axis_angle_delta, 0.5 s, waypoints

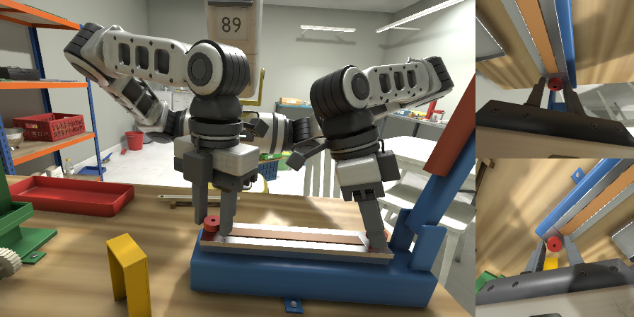R 451 -10 98, 0 0 -100, 51 86 0, 37. L 449 234 101, 19 38 -91, -90 44 0, 36. Base. Camera 742 23 295, -95 -1 -32, -3 100 7

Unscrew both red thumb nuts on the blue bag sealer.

right position: 0.0 0.1 0.0; rotation: 0.00 0.00 -1.00 56.6
left position: 0.0 0.2 0.0; rotation: 0.00 0.00 -1.00 56.2
base: 0.0 0.0 0.0
